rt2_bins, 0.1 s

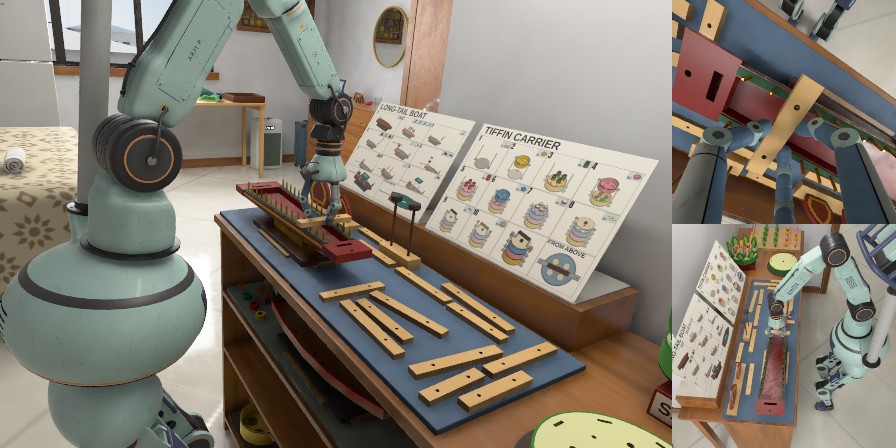R 389 60 130, -3 -4 -100, 0 100 -4, 29, tips 0 -24 146, 19 11 146, -19 11 145. Base. Camera -144 -860 501, 49 80 -34, 86 -50 7

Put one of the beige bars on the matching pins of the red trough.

0 128 128 128 128 128 128 229 128 128 128 128 128 128 128 128 128 128 128 128
